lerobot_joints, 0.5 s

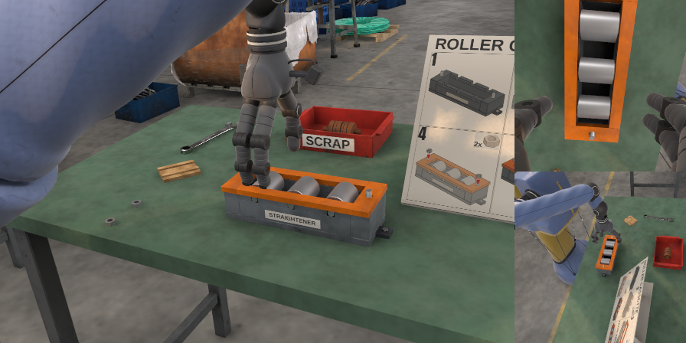R joints 133 36 -119 122 -70 27 -24, 630 -168 966, 0 0 -100, -96 -28 0, 122, tips 0 -75 177, 15 70 178, -15 69 178. Torso joints 515. Base. Camera 63 -713 1306, 63 65 -42, 69 -72 -8
{"j1.pos": 132.7, "j2.pos": 36.2, "j3.pos": -119.4, "j4.pos": 122.2, "j5.pos": -70.4, "j6.pos": 27.2, "j7.pos": -24.4, "grip.pos": 80, "thumb_x.pos": 0.0, "thumb_y.pos": -75.2, "thumb_z.pos": 177.2, "index_x.pos": 15.2, "index_y.pos": 70.0, "index_z.pos": 178.2, "middle_x.pos": -15.2, "middle_y.pos": 69.4, "middle_z.pos": 178.0, "t1.pos": 515.2, "forward.pos": 0.0, "left.pos": 0.0, "turn_left.pos": 0.0}

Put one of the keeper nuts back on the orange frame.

{"j1.pos": 131.6, "j2.pos": 32.8, "j3.pos": -116.0, "j4.pos": 124.4, "j5.pos": -69.1, "j6.pos": 27.4, "j7.pos": -18.5, "grip.pos": 57, "thumb_x.pos": 0.0, "thumb_y.pos": -59.8, "thumb_z.pos": 176.8, "index_x.pos": 15.2, "index_y.pos": 47.5, "index_z.pos": 178.2, "middle_x.pos": -15.2, "middle_y.pos": 46.3, "middle_z.pos": 176.5, "t1.pos": 514.7, "forward.pos": 0.0, "left.pos": 0.0, "turn_left.pos": 0.0}
